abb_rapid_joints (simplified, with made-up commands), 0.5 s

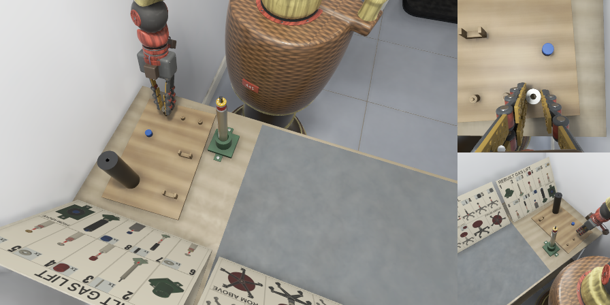R joints 36 -4 77 91 62 15 -115, 401 -189 64, 26 9 -96, 33 -95 0, 22. Torso joints 285. Camera 653 258 752, -32 -25 -92, -59 81 -1
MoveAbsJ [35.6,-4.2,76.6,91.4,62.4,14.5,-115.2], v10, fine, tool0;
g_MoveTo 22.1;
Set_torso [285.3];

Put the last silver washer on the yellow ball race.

MoveAbsJ [28.6,-9.8,57.2,111.5,47.1,19.3,-104.5], v300, fine, tool0;
g_MoveTo 0.3;
